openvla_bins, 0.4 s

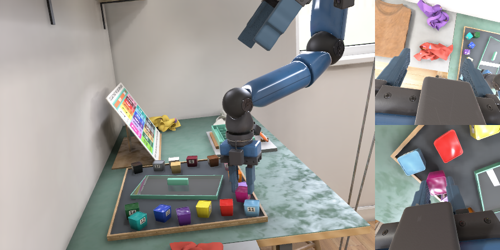R 143 161 915, 9 96 26, -90 -3 43, 32. L 107 -136 552, -56 81 16, -7 -25 97, 94. Camera 457, -10 -96 -25

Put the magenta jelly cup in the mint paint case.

129 84 158 127 119 126 59 128 128 128 128 128 128 255
